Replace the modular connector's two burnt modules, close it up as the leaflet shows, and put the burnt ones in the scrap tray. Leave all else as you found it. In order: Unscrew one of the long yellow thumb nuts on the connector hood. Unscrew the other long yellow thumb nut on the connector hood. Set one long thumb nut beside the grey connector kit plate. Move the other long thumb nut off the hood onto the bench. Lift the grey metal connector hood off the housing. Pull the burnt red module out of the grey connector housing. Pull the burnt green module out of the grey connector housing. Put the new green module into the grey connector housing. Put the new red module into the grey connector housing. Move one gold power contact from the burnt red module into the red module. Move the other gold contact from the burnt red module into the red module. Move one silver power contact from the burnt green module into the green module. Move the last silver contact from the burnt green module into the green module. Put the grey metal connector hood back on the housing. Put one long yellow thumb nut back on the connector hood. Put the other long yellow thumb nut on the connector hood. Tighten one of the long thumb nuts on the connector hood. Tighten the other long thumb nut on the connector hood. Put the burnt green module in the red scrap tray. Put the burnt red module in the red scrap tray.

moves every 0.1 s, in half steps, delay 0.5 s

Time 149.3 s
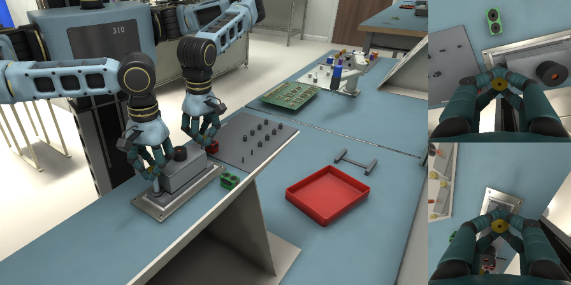C533 R463601381500600500415500552000t519495631i519506632m481507631r481494630e386545375 L489602413500600501410500456000t519503630i519495631m481494631r481506631e522533481

R497498501500642500500 L499500502500642500500
R496498502501642498500 L499498502500642500500
R499498502501642498500 L499498502500642500500
R498498503500634500500e502492501 L499498502500634500500e498504496
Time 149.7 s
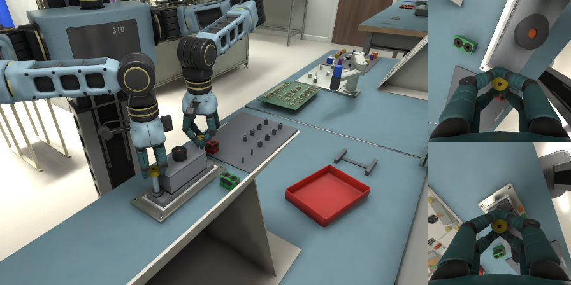C533 R463601381500600500487500599000t519495631i519506632m481507631r481494630e387545375 L489602414500600500409500542000t519503630i519495631m481494631r481506631e523535482

R498498503500594500500t499502498i500494496m500496498r500503498 L499498502500594500500t500501500i500504497m500504498r500495497
R498498503500540500500t499493499i500505498m500505499r500494500 L499498502500540500500t500510501i500493499m500494500r500505499
R498498503500466500500t500487500i500512499m500511500r500487501 L499498502500466500500t500515501i500486500m500488500r500512500
R496498502500406500500t500487500i500513500m500512500r500486501 L498498503500406500500t500515501i500485501m500487501r500513500
